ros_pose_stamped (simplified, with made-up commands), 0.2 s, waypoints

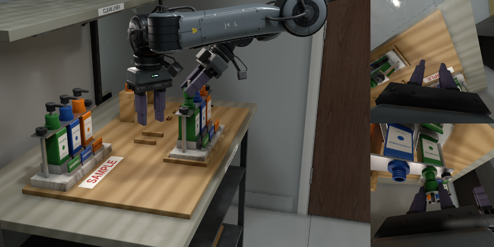R 239 41 210, 60 38 -71, -54 84 0, 32. L 262 273 201, 0 0 -100, 62 79 0, 37. Base. Camera -142 1289 580, 28 -90 -34, -95 -30 0
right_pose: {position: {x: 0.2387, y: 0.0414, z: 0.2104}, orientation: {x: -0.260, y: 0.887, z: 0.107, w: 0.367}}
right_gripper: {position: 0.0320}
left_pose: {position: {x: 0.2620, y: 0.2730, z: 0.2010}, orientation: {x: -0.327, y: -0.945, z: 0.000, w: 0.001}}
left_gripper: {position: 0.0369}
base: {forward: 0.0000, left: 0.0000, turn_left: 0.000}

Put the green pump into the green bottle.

right_pose: {position: {x: 0.2387, y: 0.0414, z: 0.2064}, orientation: {x: -0.260, y: 0.886, z: 0.107, w: 0.367}}
right_gripper: {position: 0.0000}
left_pose: {position: {x: 0.2621, y: 0.2728, z: 0.2010}, orientation: {x: -0.327, y: -0.945, z: 0.000, w: 0.001}}
base: {forward: -0.0001, left: -0.0001, turn_left: 0.000}
